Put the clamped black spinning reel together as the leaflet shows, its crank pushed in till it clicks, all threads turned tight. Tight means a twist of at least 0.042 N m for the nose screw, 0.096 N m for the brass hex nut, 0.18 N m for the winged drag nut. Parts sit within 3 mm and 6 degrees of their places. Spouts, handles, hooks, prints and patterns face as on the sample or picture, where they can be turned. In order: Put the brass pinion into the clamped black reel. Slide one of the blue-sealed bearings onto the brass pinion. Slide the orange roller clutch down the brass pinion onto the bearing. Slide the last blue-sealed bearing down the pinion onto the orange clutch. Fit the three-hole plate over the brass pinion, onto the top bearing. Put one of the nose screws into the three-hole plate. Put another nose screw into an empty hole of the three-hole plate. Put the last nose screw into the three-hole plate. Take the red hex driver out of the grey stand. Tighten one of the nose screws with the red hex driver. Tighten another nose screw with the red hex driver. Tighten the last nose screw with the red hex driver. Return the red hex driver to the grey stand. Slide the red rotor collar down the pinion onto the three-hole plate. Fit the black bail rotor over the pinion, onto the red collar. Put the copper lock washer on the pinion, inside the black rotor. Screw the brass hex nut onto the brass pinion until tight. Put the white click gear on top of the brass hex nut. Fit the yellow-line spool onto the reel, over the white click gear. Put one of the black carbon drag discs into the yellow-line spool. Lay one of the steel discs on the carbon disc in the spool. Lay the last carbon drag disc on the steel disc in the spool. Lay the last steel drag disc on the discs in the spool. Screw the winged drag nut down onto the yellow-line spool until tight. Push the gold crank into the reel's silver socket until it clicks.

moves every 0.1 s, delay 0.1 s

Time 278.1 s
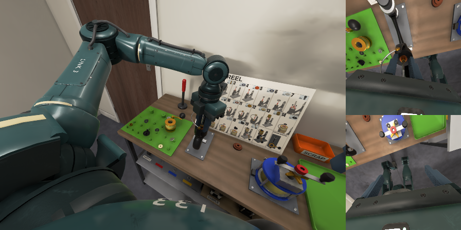C540 R576546263500600500579500439110e617504202 L529584330499600500550501414028e456516342 E537540

L500488500
L500474500
L500464500
L500459500500499500500e496483493
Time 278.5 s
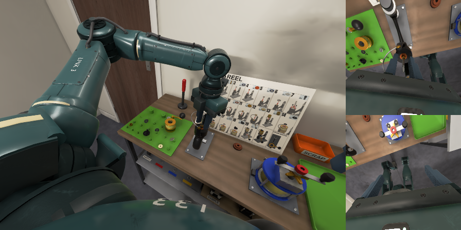C540 R576546263500600500579500439110e617504202 L529579330499600500550501414028e456514341 E537540

L497457501500496500500e495481491
L492462504500493500500
L478483511500490500500
L464506517500487500500
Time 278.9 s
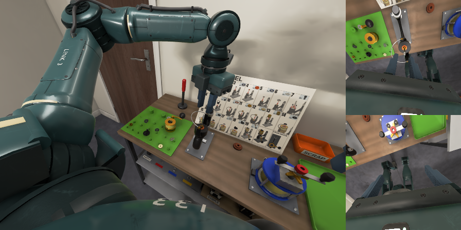C540 R576546263500600500579500439110e617504202 L527561331499600500555501417028e453507338 E537540

L457517520500487500500
L456518521500488500500e457517495
L457518521500487500500
L458517520500487500500
